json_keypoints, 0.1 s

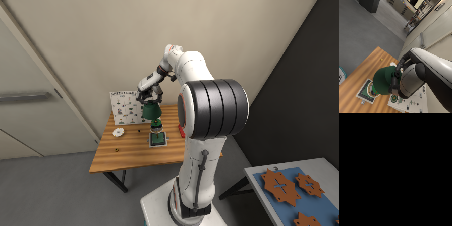R 531 -46 377, 1 0 -100, 37 93 0, 13, tips 24 42 154, 25 89 156, 9 64 89, -15 61 80, -31 59 72. Camera 14 115 797, 64 -36 -68, -49 -87 0
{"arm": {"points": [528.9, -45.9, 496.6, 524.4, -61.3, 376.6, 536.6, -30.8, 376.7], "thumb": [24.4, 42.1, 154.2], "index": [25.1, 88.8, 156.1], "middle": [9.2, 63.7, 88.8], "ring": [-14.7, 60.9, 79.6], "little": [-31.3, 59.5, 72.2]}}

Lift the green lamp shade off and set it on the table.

{"arm": {"points": [532.1, -1.3, 499.0, 529.6, -10.5, 379.0, 537.1, 8.1, 379.1], "thumb": [26.3, 55.8, 149.2], "index": [27.3, 76.0, 150.8], "middle": [9.3, 63.7, 88.7], "ring": [-15.0, 61.4, 79.3], "little": [-30.7, 59.5, 72.3]}}
